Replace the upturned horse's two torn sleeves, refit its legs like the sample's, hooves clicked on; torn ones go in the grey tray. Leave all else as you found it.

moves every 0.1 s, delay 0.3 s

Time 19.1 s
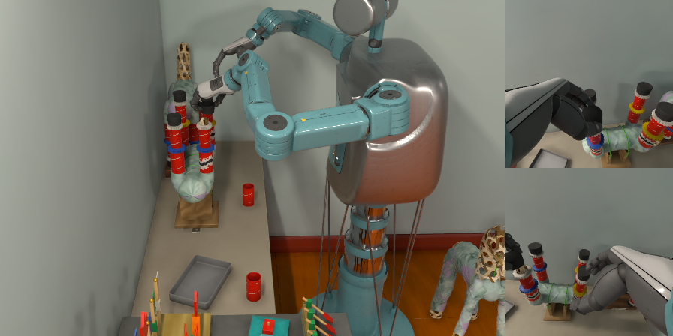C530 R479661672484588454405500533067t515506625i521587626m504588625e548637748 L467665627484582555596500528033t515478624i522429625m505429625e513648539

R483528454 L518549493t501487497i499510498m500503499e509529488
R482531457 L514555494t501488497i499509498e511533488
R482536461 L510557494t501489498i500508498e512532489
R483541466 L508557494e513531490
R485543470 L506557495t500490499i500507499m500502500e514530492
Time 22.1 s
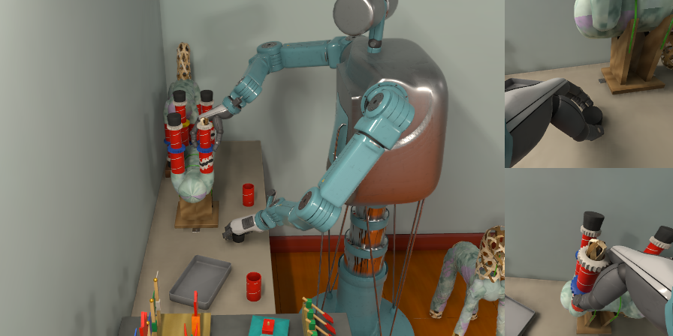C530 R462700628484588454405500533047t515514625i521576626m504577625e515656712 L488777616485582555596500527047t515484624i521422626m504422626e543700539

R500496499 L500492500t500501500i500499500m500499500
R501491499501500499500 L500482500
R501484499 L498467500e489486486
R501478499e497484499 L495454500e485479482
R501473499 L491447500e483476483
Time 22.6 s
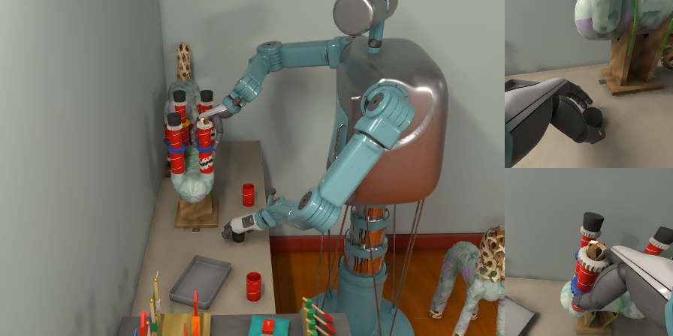C530 R462699628484588454405500533047t515514625i521576626m504577625e515656712 L488775616485582555596500527056t515488624i521418626m504418625e542700538

R501472499 L487445500e483474485
R501472499 L484445499e482473488
R500472499 L481445499e482472491
R500472499 L479446499500499500500e482471493
R501472500501500500500 L478446499e483470495
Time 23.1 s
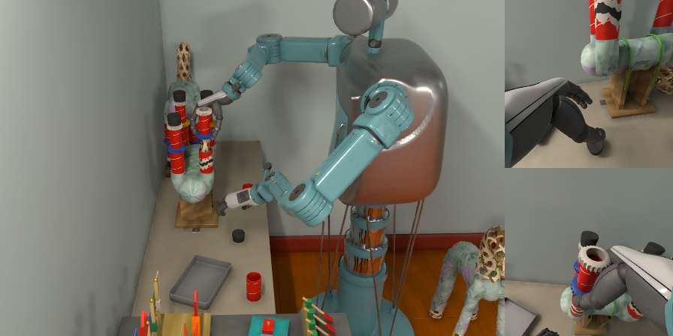C530 R462687628485588455406500533047t515514625i521576626m504577626e514649712 L484749616484582555596500527056t515489624i521417626m504417625e535689530

R501472500 L477447502e483470499
R501472501 L476449505e483471503
R501473507 L475454514e481475513
R501476516 L476462522e481480521
R502481527 L483477525e485488524
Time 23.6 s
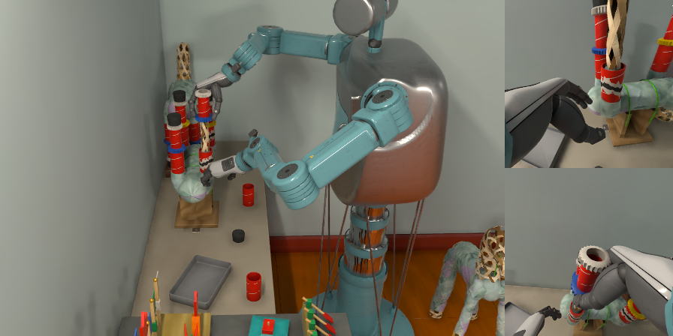C530 R463672628485588456405500532047t515514625i521576626m504577626e514641711 L472721616484582555596500528056t515489624i521417626m504417625e526674527

R504487535 L490490522t500497500i500502500m500503500
R505492539 L495498514t500495500i500504500m500505500
R505496539 L498500508t500495500i500504500m500505500
R504498540 Lt500495500i500505500m500505500
R504498540 Lt500496500i500505500m500505500
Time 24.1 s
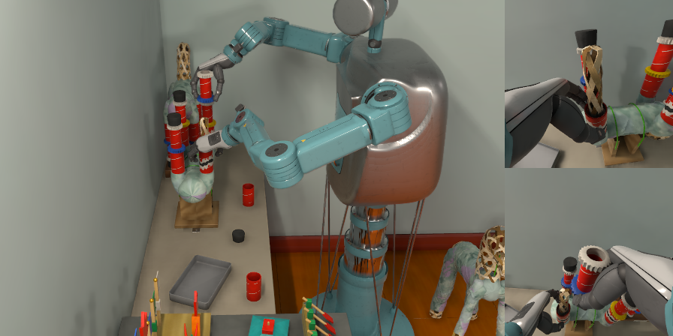C530 R464662640485588456405500533047t515514625i521576626m504577626e518636719 L463707626484582555596500528054t515487624i521418626m504419626e518665536

R504498539 Lt500496500i500506500m500505500
R505499536 Lt500496500i500506500m500505500
R504499529e521499518 Lt500501500i500506500m500501500
R502499522e517498514 Lt500498499i500502499m500501499
R501499514 Lt501494499i500504499m500502499
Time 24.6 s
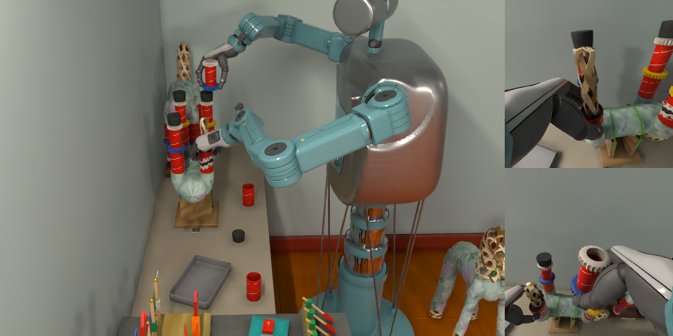C530 R466661661485588456405500533047t515514625i521576626m504577626e530638735 L463708627484582555596500528040t515481624i521426626m504426626e517666538

R501500507 Lt501489499i500506499m500504499
Li500507499
R500500500 Lt501490498i500508498m500505499
hold
Lt500490498
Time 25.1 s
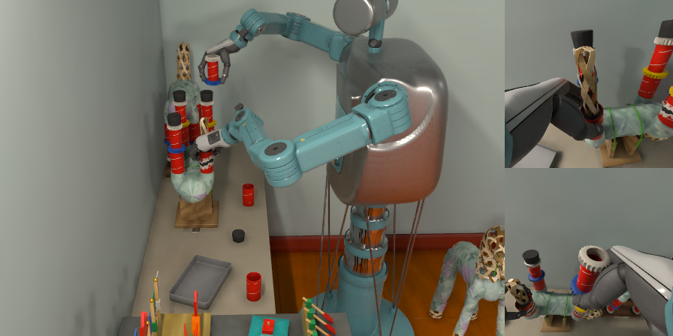C530 R467661669485588456405500533047t515514625i521576626m504577626e538638741 L463708627484582555596500528037t515480624i521428626m504427625e517666538

L500499500i499507499
L500495500
L500489500
L500478500
L500469500
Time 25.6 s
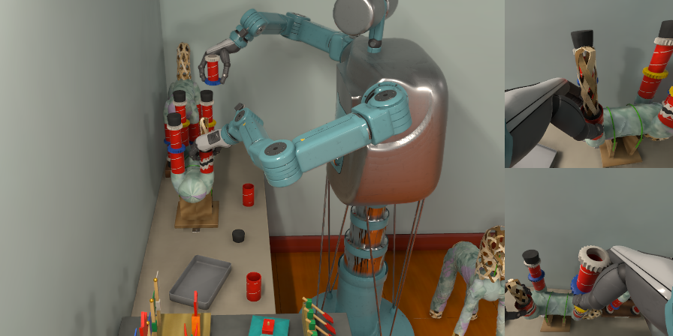C530 R467661669485588456405500533047t515514625i521576626m504577626e538638741 L463707627484582555596500528037t515480624i521429625m504428625e517666538

L500462500e494478498
L500458500e494475499
L500457500e495475500
L500456500e496476501
L501457500e497476500
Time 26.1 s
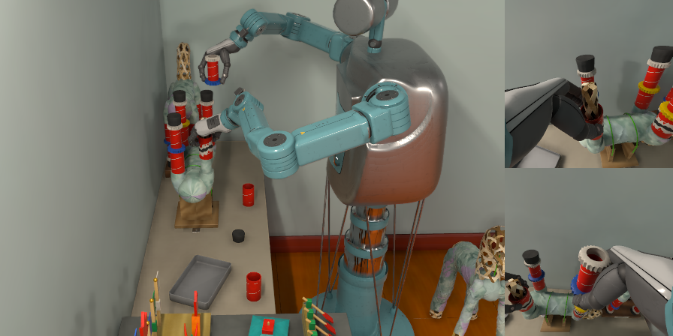C530 R467661669485588456405500533047t515514625i521576626m504577626e538638741 L463693627484582555596500528037t515480624i521429626m504428625e516659538

L501457500e497476502
L500459500e498477502
L499463500
L500471500
L500480500
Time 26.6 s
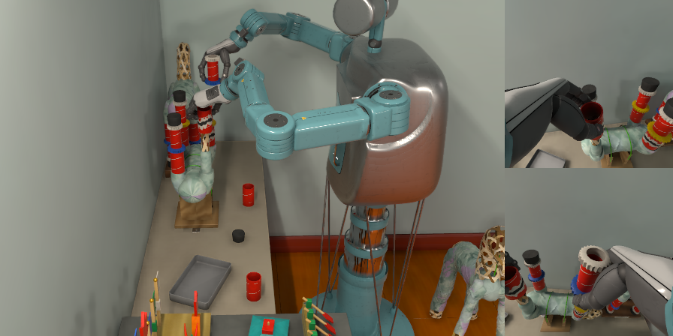C530 R467661669485588456405500533047t515514625i521576626m504577626e538638741 L463670627484582555596500528037t515480624i521429626m504428625e514646538

L500489500
L499494500
hold
L500499500
hold
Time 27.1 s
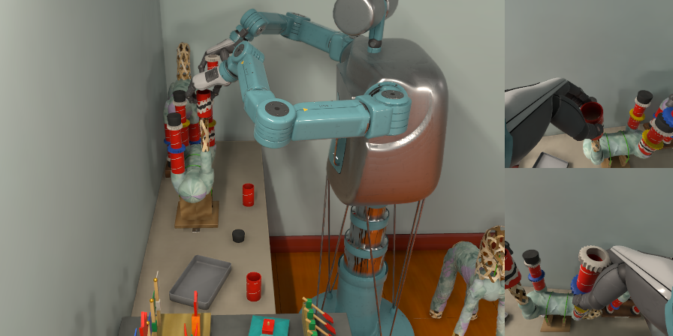C530 R467661669485588456405500533047t515514625i521576626m504577626e538638741 L463658627484582555596500528037t515480624i521429626m504428625e513639539

hold
L500499493
L500499484500499500500
L500503470500498500500
L501508458500497500500e514505464
L501515451500497500500e519508458
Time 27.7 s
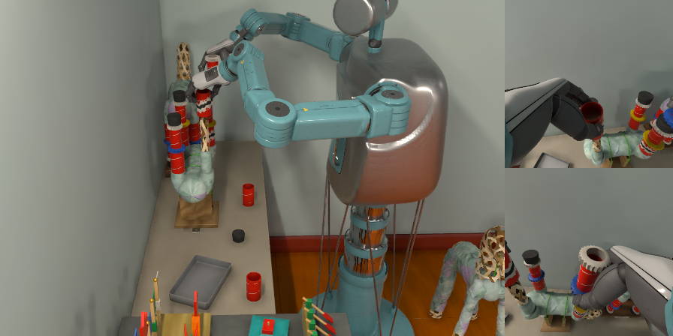C530 R467661669485588456405500533047t515514625i521576626m504577626e538638741 L463658625484582555596500528037t515480624i521429626m504428625e513639539

L502520450500496499500
L502524451500495499500
L502527453500495500500
L501531455500495500500
L501535458500495500500e527513472
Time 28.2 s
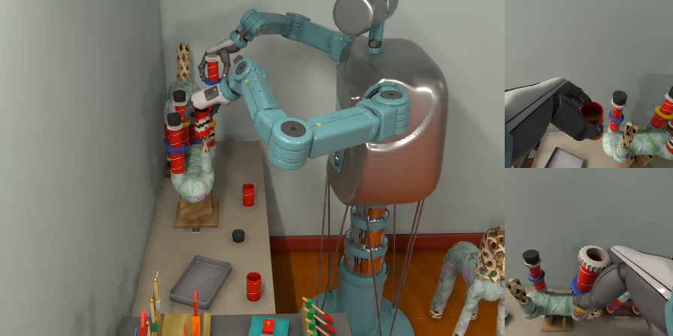C530 R467661669485588456405500533047t515514625i521576626m504577626e538638741 L463664602480582554594500534037t515480624i521429626m504428625e521643521

L500539461499494500500
L500542465499494499500
L500544469500494499500
L499546471500494500500
L498548474500494500500
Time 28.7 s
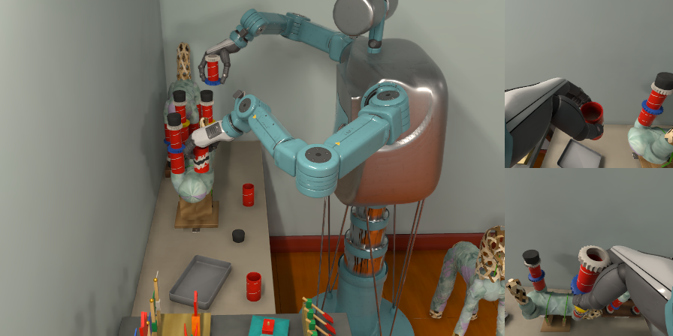C530 R467661669485588456405500533047t515514625i521576626m504577626e538638741 L464683580475582552590500543037t515480624i521429626m504428625e535651505

L498550477500494500500e512515496
Rt502511499i498492499m501495499 L498551479500494500500
L498551481500494500500
L498552482500494500500
L498552483500495500500
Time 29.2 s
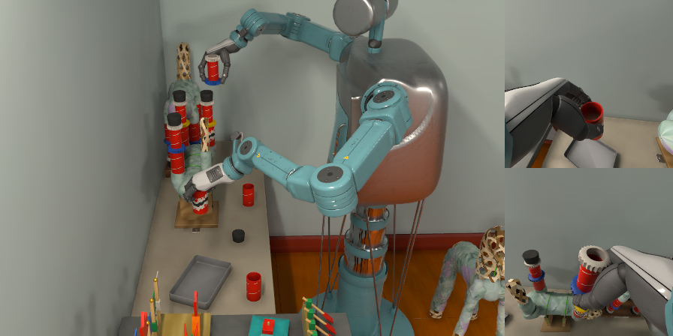C530 R467661669485588456405500533047t516514625i521576626m504577626e538638741 L463708566470582549585500552037t515480624i521429626m504428625e545660499

L498552484500495500500e503520507
Rt499512499i500493499 L498552485500496501500e501520510
L498552487500496501500
L499553487499497500500
L499551490499498500500
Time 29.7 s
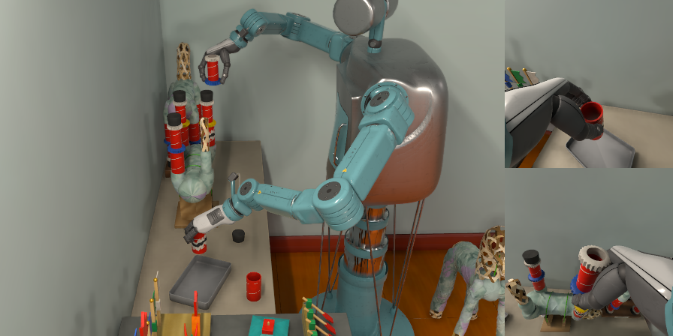C530 R467661669485588456405500533047t517514625i520576626m504576626e538638741 L462735557466582546580499560037t515480624i521429625m504428625e548671502

L499547494
L500536497e498518516
L500524499
L499513500
L500507500t499492499i500505499m500503499
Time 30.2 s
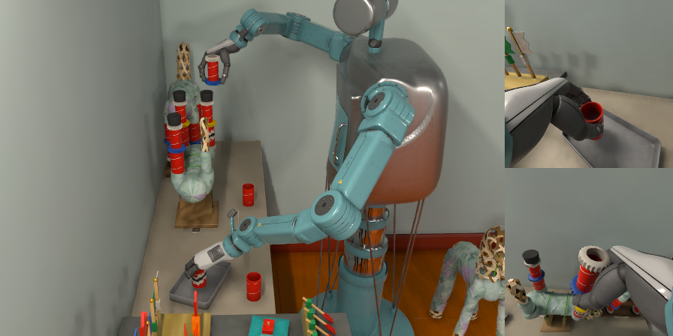C530 R467661669485588456405500533047t516514625i520576626m504576626e538638741 L461762552464582545578500563037t515480624i521429625m504428625e549684510

L500503500t500497500i500502500m500501500
L500502500t500501500i500499500m500499500
Li500498500
Lt500502500i500498500m500498500
Lt500502500i500498500m500497500
